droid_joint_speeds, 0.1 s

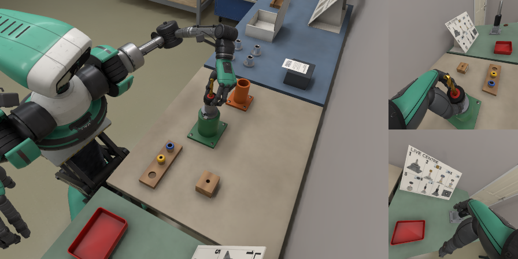R joints 155 63 -87 106 -87 114 -122, 414 -293 1235, 0 0 -100, 93 -36 0, 96, tips 15 -12 123, 21 106 124, 4 106 125, -13 107 122, -28 104 102. L joints 135 84 -98 98 126 -81 -7, 463 329 1072, -20 -32 -93, -84 55 -1, 42, tips 18 -18 124, 23 -75 125, 5 -74 125, -10 -43 56, -22 -42 51. Torso joints 173. Base. Camera 796 -253 1708, -36 52 -78, 81 59 1

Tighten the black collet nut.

[0.02, -0.01, 0.01, 0.01, 0.01, 0.02, 0.01, 0.00, 0.000, 0.000, 0.000, 0.000, 0.000, 0.000, 0.000, 0.000, 0.000, 0.000, 0.000, 0.000, 0.000, 0.000, 0.000, 0.00, -0.12, -0.07, -0.20, 0.23, -0.16, -0.33, 0.72, 0.000, 0.000, 0.000, 0.000, 0.000, 0.000, 0.000, 0.000, 0.000, 0.000, 0.000, 0.000, 0.000, 0.000, 0.000, -0.002, 0.000, 0.000, 0.00]
